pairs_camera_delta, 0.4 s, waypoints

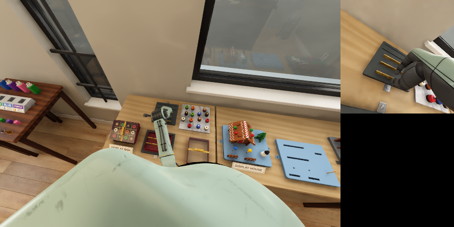R -46 40 1020, 0 56 83, 32 -79 53, 5, tips 20 39 149, 21 73 150, 8 52 89, -14 49 80. Base. Head 44 56. Camera 915, 0 -56 -83

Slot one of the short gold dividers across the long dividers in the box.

position x=-1 y=+9 z=+12 grip=+1 thumb thumb_x=+0 thumb_y=+0 thumb_z=+0 index index_x=+0 index_y=+0 index_z=+0 middle middle_x=+0 middle_y=+0 middle_z=+0 ring ring_x=+0 ring_y=+0 ring_z=-1 | base forward=+0 left=+0 turn_left=+0.0 | head pan=-0.2 tilt=+0.0
